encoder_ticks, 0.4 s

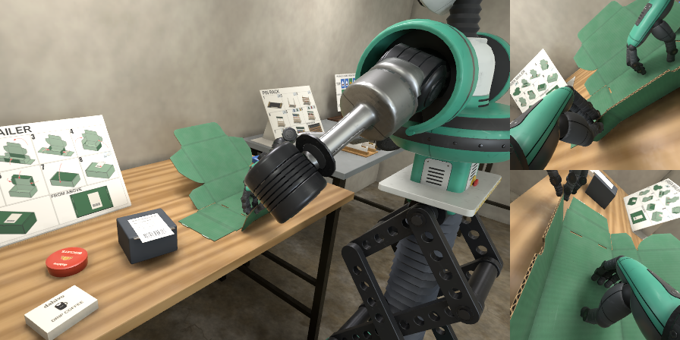R joints 41 13 -50 65 -117 57 132, 504 23 798, 1 2 -100, 26 96 2, 51, tips 16 14 124, 21 79 125, 4 79 125, -12 80 122, -28 82 109. L joints 19 63 -67 128 -19 -65 92, 381 191 844, 30 2 -95, -95 -8 -30, 0, tips 16 -39 123, 22 -52 126, 2 -49 125, -13 -47 122, -27 -49 110. Torso joints 332. Base. Camera -207 850 1308, 63 -69 -36, -72 -69 6
2513,2191,1478,2792,713,2696,3554,51,16,14,124,21,79,125,4,79,125,-12,80,122,-28,82,109,2263,2764,1288,3503,1828,1311,3095,0,16,-39,123,22,-52,126,2,-49,125,-13,-47,122,-27,-49,110,332,0,0,2048

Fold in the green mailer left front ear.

2504,2190,1484,2777,727,2681,3528,47,12,17,125,21,79,125,4,79,126,-13,80,122,-28,82,109,2358,2721,1341,3467,2143,1249,2960,0,21,-78,100,18,-26,113,5,-40,119,-12,-42,119,-27,-50,110,332,0,0,2048
